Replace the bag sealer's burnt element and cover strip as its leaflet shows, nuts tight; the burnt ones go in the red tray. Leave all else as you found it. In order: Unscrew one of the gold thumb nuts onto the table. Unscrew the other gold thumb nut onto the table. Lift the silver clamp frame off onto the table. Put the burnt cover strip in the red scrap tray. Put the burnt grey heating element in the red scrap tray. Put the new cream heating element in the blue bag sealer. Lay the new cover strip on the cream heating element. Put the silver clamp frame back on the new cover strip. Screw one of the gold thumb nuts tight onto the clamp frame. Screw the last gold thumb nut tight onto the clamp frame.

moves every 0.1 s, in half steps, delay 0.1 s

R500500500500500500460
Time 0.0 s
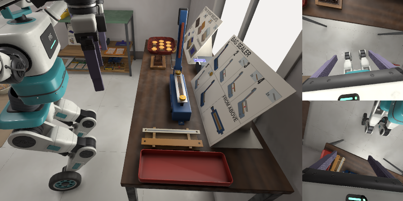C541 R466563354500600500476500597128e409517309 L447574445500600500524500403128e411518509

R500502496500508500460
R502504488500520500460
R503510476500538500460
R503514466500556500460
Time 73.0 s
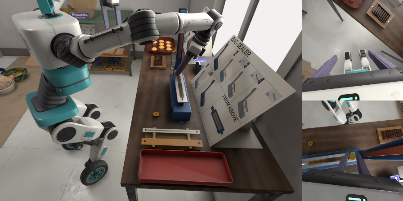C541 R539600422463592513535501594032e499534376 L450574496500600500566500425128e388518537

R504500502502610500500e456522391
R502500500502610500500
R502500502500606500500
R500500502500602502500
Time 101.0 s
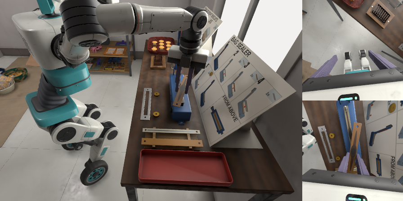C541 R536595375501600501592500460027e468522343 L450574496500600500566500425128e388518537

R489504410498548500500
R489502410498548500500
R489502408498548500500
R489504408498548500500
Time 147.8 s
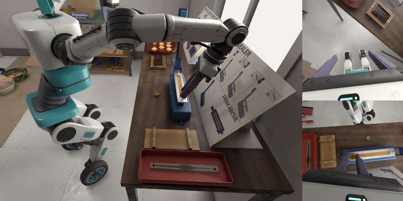C541 R537596373463592511528500596026e488530357 L450574496500600500567500425128e388518536

R500508500
R500512500
R500514500
R500516500
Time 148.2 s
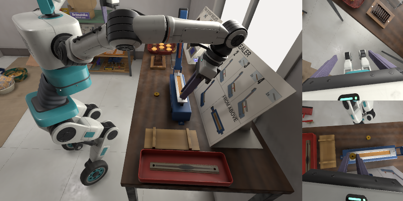C541 R537598373463592511528500596026e488530356 L450574496500600500567500425128e388518537

R500514500
R500510500
R500506500
hold
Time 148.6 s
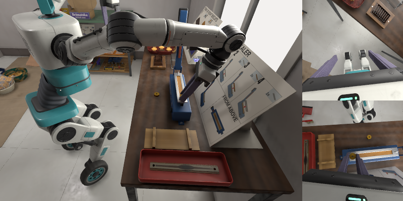C541 R537600373463592511528500596026e488531356 L450574496500600500566500425128e388518537

hold
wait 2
R502504500500544500500
R502504502500588500500e462500451
R502502502500604500500
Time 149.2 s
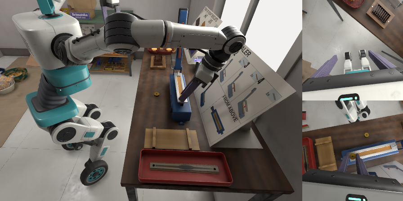C541 R537600373466592519549500587026e487532354 L450574496500600500567500425128e388518537

R504502502500606500500e432474448
R504502502500606500500
R504504502500606500500e421442481
R504504500500606500500
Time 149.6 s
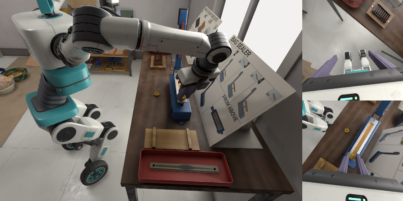C541 R538600373490592537597500526026e473526343 L449574496500600500566500425128e388518537

R504504500500606500500
R504504498500606502500
R504504498500602502500e443448524
R504504498500588502500e459466519
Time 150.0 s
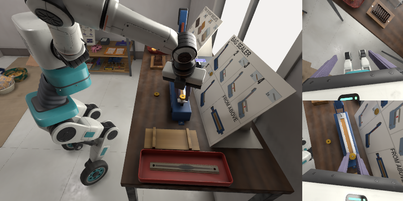C541 R538600373521592533585499448026e457512345 L449574496500600500567500425128e388518537

R504504498500572502500
R502504498500564502500e487468532
R502504498500564502500e488490506
R502504498502564502500e492502494
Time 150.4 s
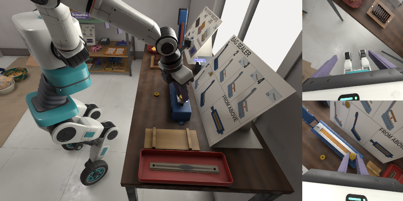C541 R538600373535592517545499411026e450503352 L449574496500600500567500425128e388518536

R502504498502564500500e500502498
R502504498500568502500e510500504
R502504498502572502500e522498511
R502504498502574500500e531496521
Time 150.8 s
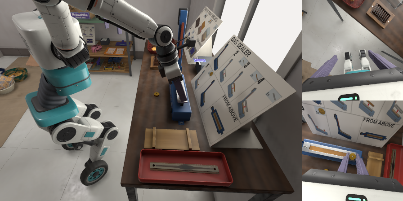C541 R539600373539592498495499400026e449502353 L449574496500600500567500425128e388518537

R502504498502584502500e545496532
R500504498502596502500e559508528
R500504498500572500500e548514510
R500504500500530500500
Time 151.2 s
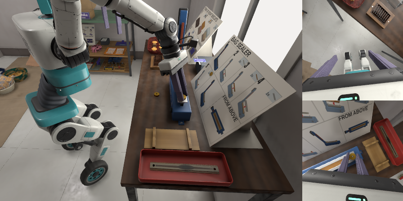C541 R538600372530592475437499423026e458501359 L450574496500600500567500425128e388518536

R502504500502506500500
hold
R502504500500500500510
R502504500500500500507
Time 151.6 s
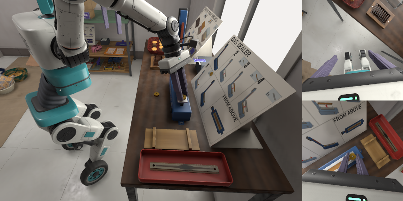C541 R538600372529592473432500427026e461502360 L449574496500600500566500425128e388518537

R502504500502498500500e501512482
R500504500504494506500e503528460
R500504500508486510500e504542444
R502500500510458514500e493558422
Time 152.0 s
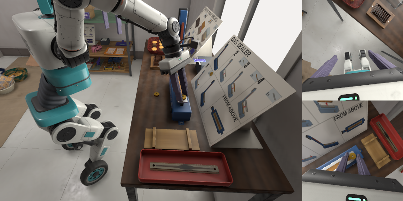C541 R538601373527593476434499425033e461505356 L450574496500600500567500425128e387518537

R502500500509424516500
R502502500507404516500
R500502502503396516500
R498502502499392516500
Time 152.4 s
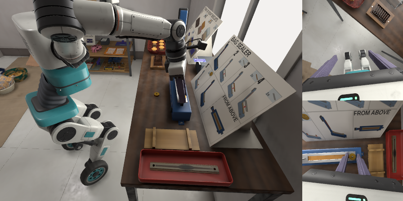C541 R538601373523597499497500400033e459522337 L450574496500600500566500425128e387518537

R498502500497390518500
R498500500493388516500
R498500502488388514500
R498502500484390511500
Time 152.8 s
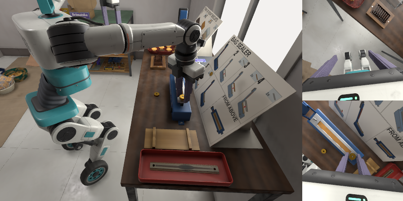C541 R538601373507600507572500431033e466533335 L450574496500600500567500425128e387518537

R498502500484392509500
R500502498486390504500e526518509
R500502498492390502500
R500500500498390500500
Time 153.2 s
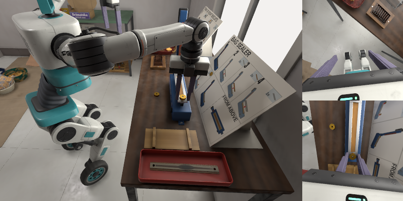C541 R538602373500600500600500497033e472537336 L450574496500600500567500425128e387518537

R500500500500390500500
R500500500500390500500
R500500500500392500500
R500500500500392500500
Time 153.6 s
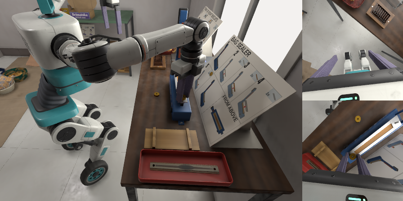C541 R538601373500600500570500572033e473541335 L450574496500600500566500425128e388518537

R500500500500390500500
R500500500498390500500
R500500500498390500500
R500500500500414500500
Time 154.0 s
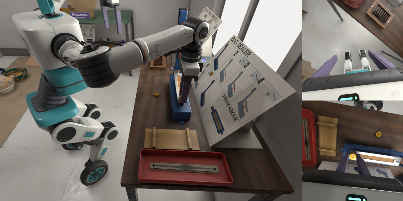C541 R538601373500600500494500600033e474544335 L450574496500600500566500425128e388518537

R500500498500460500500
hold
hold
R500500500500500500483
R500500500500502500500
